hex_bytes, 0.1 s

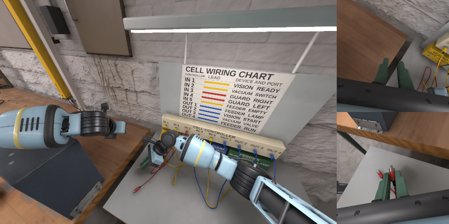R -127 534 311, -66 73 -19, -21 6 98, 13. L -234 387 409, 1 75 66, 100 -1 0, 21. Base. Head 0 34. Camera 641, 0 56 83, 100 0 0

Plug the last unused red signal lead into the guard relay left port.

80C86F7B372A81D91CFFF800800800800800800D01800800800800800
